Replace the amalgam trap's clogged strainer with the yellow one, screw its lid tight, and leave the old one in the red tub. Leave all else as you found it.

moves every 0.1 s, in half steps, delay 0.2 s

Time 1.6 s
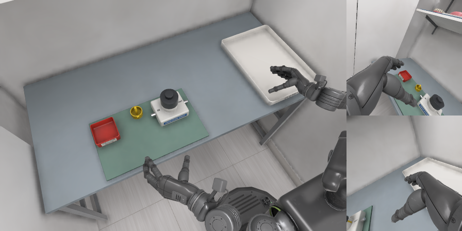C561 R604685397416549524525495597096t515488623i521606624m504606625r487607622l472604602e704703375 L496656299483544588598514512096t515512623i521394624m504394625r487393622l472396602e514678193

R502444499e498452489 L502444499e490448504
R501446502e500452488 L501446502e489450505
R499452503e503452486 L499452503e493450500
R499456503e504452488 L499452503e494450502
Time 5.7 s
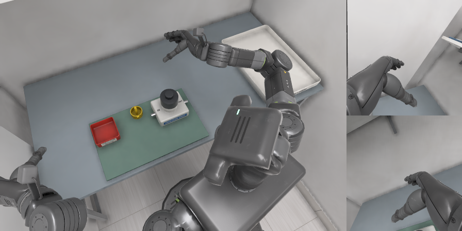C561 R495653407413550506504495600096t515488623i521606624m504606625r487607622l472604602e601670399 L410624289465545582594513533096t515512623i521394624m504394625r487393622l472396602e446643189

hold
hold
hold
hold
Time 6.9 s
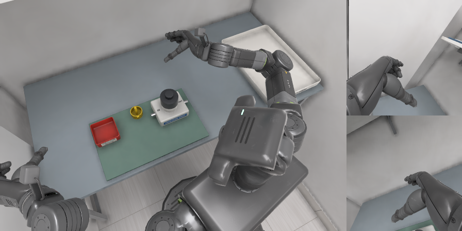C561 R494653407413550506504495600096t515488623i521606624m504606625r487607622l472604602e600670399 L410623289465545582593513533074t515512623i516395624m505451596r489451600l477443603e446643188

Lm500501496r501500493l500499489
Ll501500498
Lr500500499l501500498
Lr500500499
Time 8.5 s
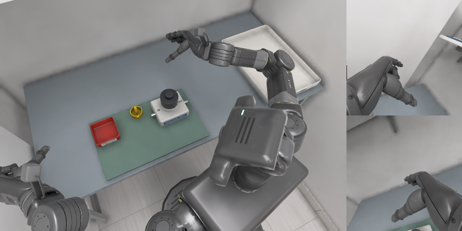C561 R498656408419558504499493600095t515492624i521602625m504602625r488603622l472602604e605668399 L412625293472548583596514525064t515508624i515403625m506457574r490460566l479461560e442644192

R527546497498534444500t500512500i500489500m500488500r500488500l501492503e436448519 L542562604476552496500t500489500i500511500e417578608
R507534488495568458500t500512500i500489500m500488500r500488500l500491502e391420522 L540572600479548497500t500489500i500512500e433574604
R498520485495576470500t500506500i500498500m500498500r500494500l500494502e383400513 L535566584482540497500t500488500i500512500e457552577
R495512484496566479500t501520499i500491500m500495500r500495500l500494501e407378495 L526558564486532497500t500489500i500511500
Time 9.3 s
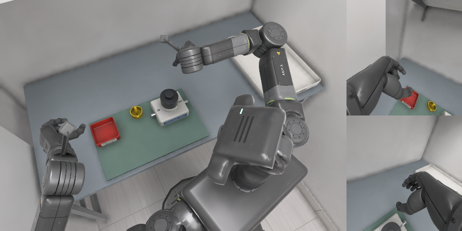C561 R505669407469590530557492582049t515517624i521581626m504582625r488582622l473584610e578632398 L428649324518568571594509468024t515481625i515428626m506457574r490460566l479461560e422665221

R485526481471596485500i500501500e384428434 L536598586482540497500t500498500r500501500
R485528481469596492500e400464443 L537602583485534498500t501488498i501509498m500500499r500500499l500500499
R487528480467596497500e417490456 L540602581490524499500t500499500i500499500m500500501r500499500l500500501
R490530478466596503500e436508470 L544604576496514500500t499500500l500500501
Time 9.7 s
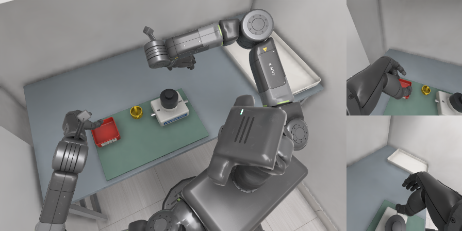C561 R503675403497597524594495532053t515513624i521581625m504581625r488582622l473584610e556616386 L435669340536575555582502443018t515477624i516432625m506456574r490460566l479461559e420675235

R489530476469596510500e460526493 L542600570498504501500t499504501m500500501r500500501
R488534474474596514500 L538594563
R486534474486598511500 L529574550
R486534474493600504500 L519550533
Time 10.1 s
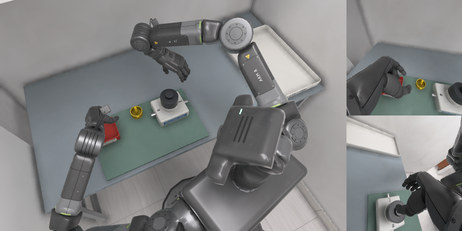C561 R500682397501600503594500466053t515513624i521581625m504581625r488582622l473584610e547620383 L443690355540577550578500438019t515477624i516430625m506456575r490460566l478461560e423688247

R486534471498602501500 L510524515
R486536471498600501500e539512525
R488538474498598501500e553514530 L503496498
R489534479499588503500e558514532
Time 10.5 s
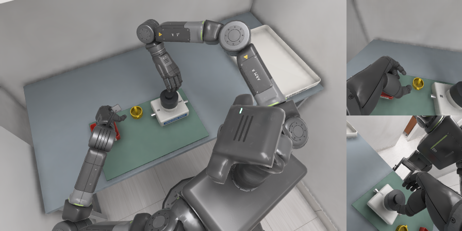C561 R497689392501600500549500413053t515513624i521581625m504581625r488582622l473584610e551625388 L445697360540577551579500438019t515477624i516430625m506457575r490460566l478461560e425692250

R492530484499572503500e556514528
R494518487499550503500e542512521
hold
R502502496500508500500
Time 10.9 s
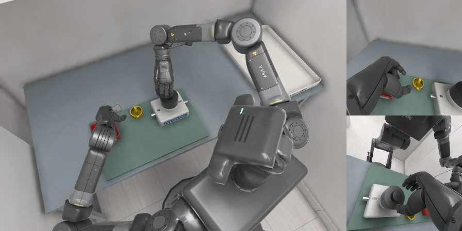C561 R494695389500600500500500400053t515513624i521581625m504581625r488582622l473584610e561628393 L446696360539577551579500438019t515477624i516430625m506457575r490460566l478461560e425692250

R503498498500500500500
hold
hold
hold
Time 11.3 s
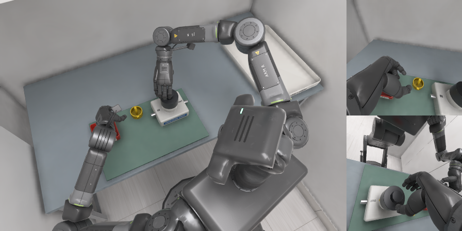C561 R494696388500600500497500400053t515513624i521581625m504581625r488582622l473584610e562628394 L446697360540577551579500438019t515477624i516430625m506457575r490460566l478461560e425692250

hold
R504496500 L504496500
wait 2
R503498498 L503496498
hold
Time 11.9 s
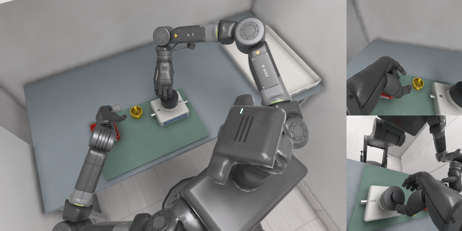C561 R495695388500600500497500400053t515513624i521581625m504581625r488582622l473584610e562628394 L446696360540577551579500438019t515477624i516430625m506457575r490460566l478461560e425692250

R503500498t500502500i500498500m500498500r500498500
R503512498t501503500m500499500r500496500l500496500
R503530498501500502500t501512499i500494499m500497499r500494500l500494500
R503538498t500503500i500497500m500496500r500497500l500498500
R503534498t500504500i500495500m500495500r500495500l500497500
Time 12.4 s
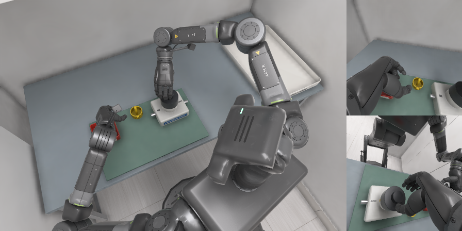C561 R495698388500600500497500400048t515516624i521579625m504580625r488579622l473580610e563629394 L446696359540577551579500438019t515477624i516430625m506457575r490460566l478461560e425692250

R502520499t500502500i500496500m500496500r500495500l500497500
R502508499t500503500i500495500m500495500r500495500
Rt500503500i500496500m500495500r500495500l500497500
Rt500498500i500496500m500495500r500495500l500497500
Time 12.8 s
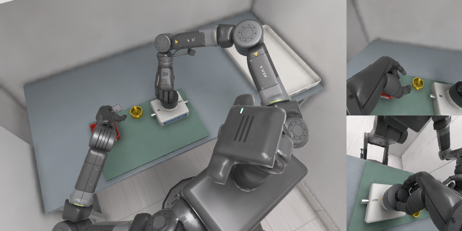C561 R495703388500600500497500400038t515521624i521573625m504574625r488573622l473577610e562632395 L446696360540577551579500438019t515477624i516430625m506457575r490460566l478461560e425692250

Ri500501500m500495500r500495500l500497500
Ri500501500m500495500r500495500l500496500
Rm500498500r500495500l500496500
Rt501516497i500491498m500497498r500498500l500494500
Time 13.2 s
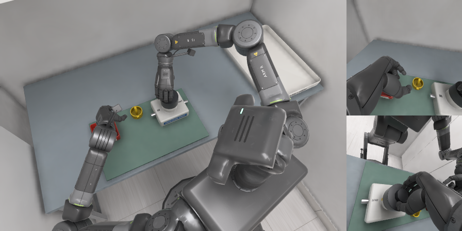C561 R495703388500600500497500400036t515519624i521572625m504569625r488567622l472573610e562632395 L446696359540577551579500438019t515477624i516430625m506457575r490460566l478461560e425692250

Rt502527493i500485496m500494497
Rt502523495i500488498r500501500
R503498498t502525493i499486497m500492498
R503498498500496500500t503529491i499484496m501491497
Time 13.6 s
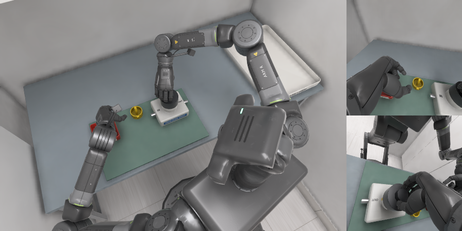C561 R495703388500600500497500400031t515523624i522570625m504569625r488565622l472568610e562632395 L446696360540577551579500438019t515477624i516430625m506457575r490460566l478461560e425692250

R503498498500482500500i499483495
R503498498500462500500t504535487i499479494m501488496r500498500l500498500 L502498499
R505498497500440500500t503539484i499476492m501486495
R506498498502418499500t502542481i499474491
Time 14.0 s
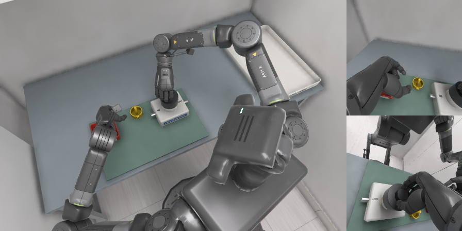C561 R495703388499600500509500400030t518524624i521570625m504568625r488565622l472567610e560633394 L446696360540577551579500438019t515477624i516430625m506457575r490460566l478461560e425692250

R506498498502396499500t498542481i500473491
R509498499501394497500t496541481e432500465
R507498500499418498500t495541482
R507498500500442500500
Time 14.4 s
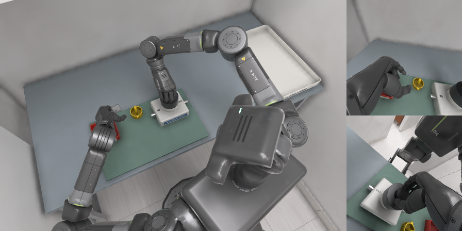C561 R495703388499600500566501425029t521524624i520571625m504567625r488563622l472566610e547634389 L446696359540577551579500438019t515477624i516430625m506457575r490460566l478461560e425692250

R506500498500456500500
R504500500502458499500
R504500500502460499500
R505500497500448500500
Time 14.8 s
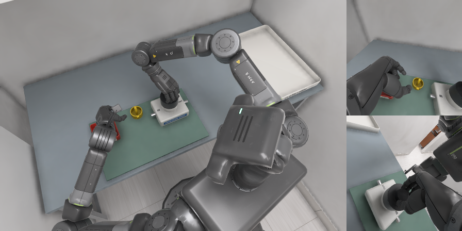C561 R495703388499600500588500452030t516524624i521570625m504569625r488563622l472566610e543633387 L446696360540577551579500438019t515477624i516430625m506457575r490460566l478461560e425692251

R504500500500418500500
R504500500500392500500
R504500500502380499500e507462488
R504500500500378500500
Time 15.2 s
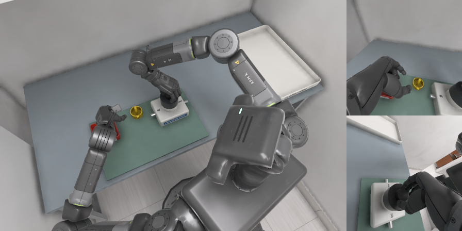C561 R495703388499600500600501503030t515524624i521570625m504569625r488563622l472566610e542630385 L446696359540577551579500438019t515477624i516430625m506457575r490460566l478461560e425692250

R504500500500378500500
R504500500500378500500
R504500500500380500500e557466516
R504500500500378500500
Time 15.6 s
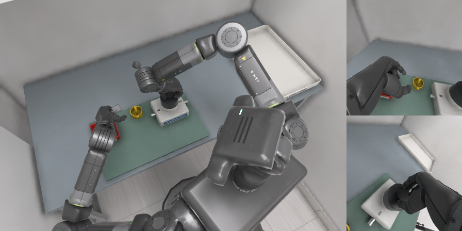C561 R495703388500600500564500577030t515524624i521570625m504569625r488563622l472566610e548623385 L446696359540577551579500438019t515477624i516430625m506457575r490460566l478461560e425692251

R504500500500378500500
R504500500500378500500
R504500500500380500500e606500529
R504500500501380502500
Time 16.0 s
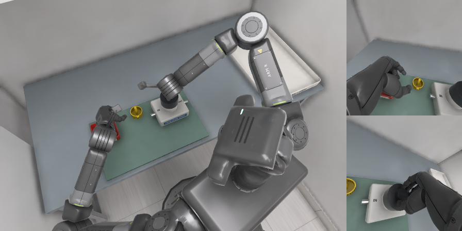C561 R495703388500600500485500599030t515524624i521570625m504569625r488563622l472566610e564619390 L446696359540577551579500438019t515477624i516430625m506457575r490460566l478461560e425692250

R504500500501384502500
R503500501498390501500t500530489i500481494m500489496
R503500501498404501500t500509498i500494499m500497499e575536517
R503500501498424501500t500499500i500501500m500501500r500501500l500501500e557548518
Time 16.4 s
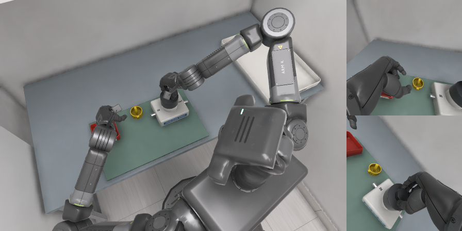C561 R495703388501600500418500558030t515525624i521571625m504569625r488563622l472566610e585622395 L446696360540577551579500438019t515477624i516430625m506457575r490460566l478461560e425692250

R502498499499456503500t500499500i499501500r500502500l500502500
R502498499498490501500t500498500i500501500m500502500r500503500l500503500
R503498498500530500500t499498500i500502500m500502500r500503500l500503500
R501498497500564500500t499493500i500506500m500506500r500508500l500508500e473502503
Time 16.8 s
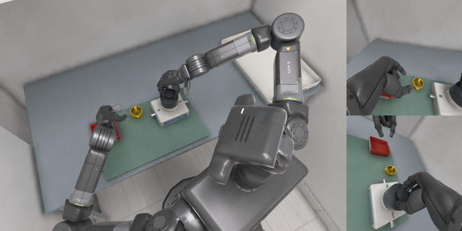C561 R495703388500600500404500526035t516522624i521573626m504571625r488565622l472567610e592628397 L446696360539577551579500438019t515477624i516430625m506457575r490460566l478461560e425692250

R501496497500592500500i500507500m500507500r500511500l500511500e449514506
R500498500500610500500t500496500m500505500
R500496500501622502500i500500499m500501500
R499496498501626502500t500501500i500497500m500498500e378484476
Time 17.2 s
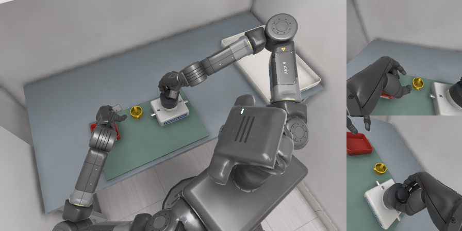C561 R496703388500600499433501574048t515516624i521580626m504578626r488576622l472578610e582629398 L446696360539577551579500438019t515477624i516430625m506457575r490460566l478461560e425692250

R501498497500626500500i500496500
R502498499499626498500e389492464
R503498498499626498500i500499500
R503498498499626498500e412494459
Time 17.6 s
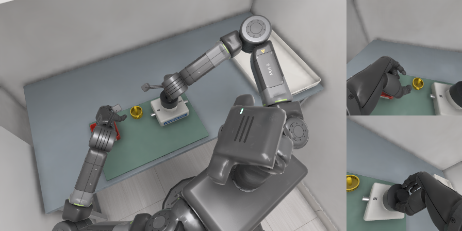C561 R495703388499600500514500599044t515517624i521576626m504576626r488577622l472579610e560627393 L446696359539577551579500438019t515477624i516430625m506457575r490460566l478461560e425692250

R503500498499624498500
R502496499500626500500e444518476
R503500498500624500500
R503498501500624500500
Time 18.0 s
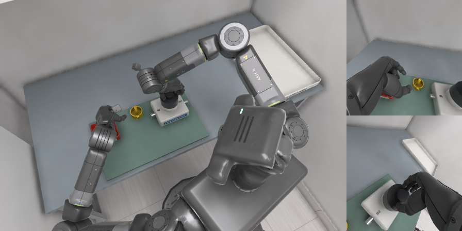C561 R495702388500600500586500551044t515517624i521576626m504576626r488577622l472579610e545629386 L446696359540577551579500438019t515477624i516430625m506457575r490460566l478461560e425692250

R503498501500624500500
R503498501499626503500
R504500500499626503500e524520523
R504498500500626500500t500503500i500497500m500497500r500497500l500499500
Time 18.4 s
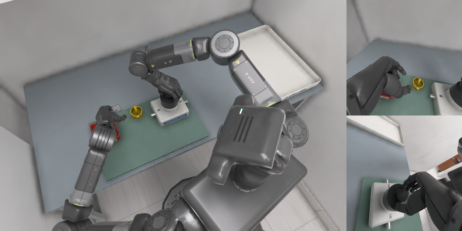C561 R495702388500600500595500468044t515517624i521576626m504576626r488577622l472579610e543636388 L446696360540577551579500438019t515477624i516430625m506457575r490460566l478461560e425692250

R503498501500624500500t500505500i500495500m500495500r500495500l500497500
R503500501498622501500i500495500m500495500r500495500
R504500500499606503500t500504500i500495500m500495500r500495500l500497500
R504498500499584503500t500501500i500494500m500494500r500495500l500496500e571484521
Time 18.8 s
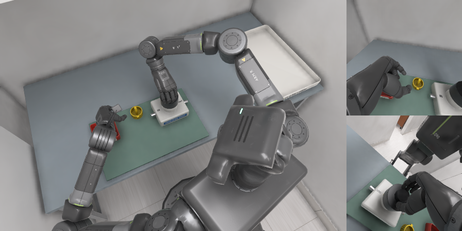C561 R495703388500600500536500407036t515520624i521572626m504572626r488573622l472577610e555638394 L446696359540577551579500438019t515477624i516430625m506457575r490460566l478461560e425692250

R503498498501550502500t500499500i500499500m500494500r500495500
Rt501508499i500495499m500498499r500494500l500494500
R500500500t503526493i499487496m500494497l500493500
Rt505542484i499479493m501490495
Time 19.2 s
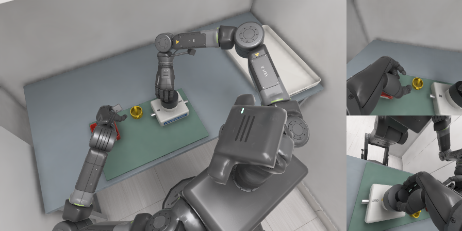C561 R495703388500600500496500400034t514520624i521570626m504569626r488567622l472572610e564635397 L446696359539577551579500438019t515477624i516430625m506457575r490460566l478461560e425692250

Rt505544481i499476492m501487495
R502498499500484500500t505543481i499474491m501485495r500499500l501498500
R501498497500454500500r500498500l501498500
R501498497500422500500
